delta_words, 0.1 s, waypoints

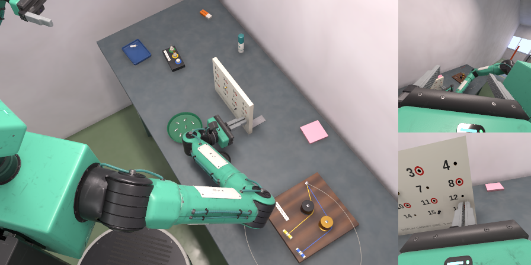R 43 1272 747, 86 16 49, 50 0 -87, 4. L -440 734 811, 92 7 -40, -39 -8 -92, 110. Camera 1353, -8 87 48, 100 9 0

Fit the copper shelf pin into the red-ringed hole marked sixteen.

R right 0 tipaway 0 close 4 L right 2 away 1
